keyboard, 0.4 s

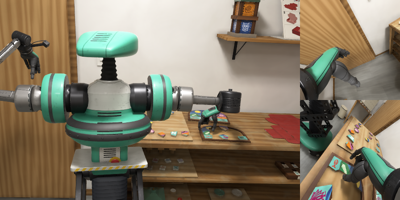R 356 636 1343, -4 100 0, -100 -4 3, 40, tips 15 9 124, 15 85 125, 7 43 69, -10 41 61, -22 40 55. L -580 353 1312, 0 100 1, 16 1 -99, 96, tips 15 12 123, 21 -106 124, 4 -106 125, -13 -107 122, -28 -104 102. Base. Camera 681, 2 33 94, 100 -5 0

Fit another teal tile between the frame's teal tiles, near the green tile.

R> a58 r19 s8 e2 z2 middle 0 0 3 ring 0 0 1 little 0 0 1
